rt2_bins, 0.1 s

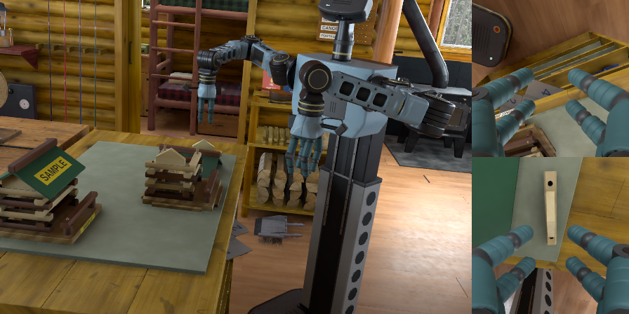R 296 -398 159, 0 0 -100, -56 -83 0, 32, tips 19 -24 131, 19 24 131, -19 24 131, -19 -24 131. L 506 287 236, 0 0 -100, 93 37 0, 32, tips 19 24 131, 19 -24 131, -19 -24 131, -19 24 131. Base. Camera 1328 992 629, -62 -71 -34, -77 63 8

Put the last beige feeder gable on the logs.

0 128 128 122 128 128 128 184 128 128 128 128 128 128 128 128 128 128 128 128 128 128 128 128 128 128 182 128 128 128 128 128 128 128 128 128 128 128 128 128 128 128
